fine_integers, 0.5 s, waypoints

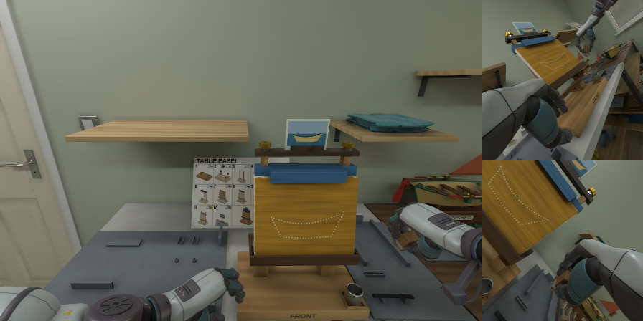R 681 -400 1024, 53 -23 -81, 84 24 48, 18, tips 21 39 153, 33 77 154, 9 77 154. L 613 34 892, 38 -37 -85, -60 60 -53, 38, tips 22 -29 154, 34 -87 155, 9 -87 155. Base. Head 0 20. Camera 242 0 1389, 94 0 -34, 0 -100 0
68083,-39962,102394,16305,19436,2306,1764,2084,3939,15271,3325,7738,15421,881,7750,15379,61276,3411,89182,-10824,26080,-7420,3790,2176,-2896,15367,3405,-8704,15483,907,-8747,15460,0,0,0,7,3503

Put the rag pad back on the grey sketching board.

73551,-49773,92484,15049,26250,588,273,2471,7045,14071,3079,6064,14836,819,6095,14616,61283,3425,89182,-10820,26084,-7427,3776,2161,-2908,15366,3403,-8628,15483,895,-8794,15510,1,1,0,-17,3513
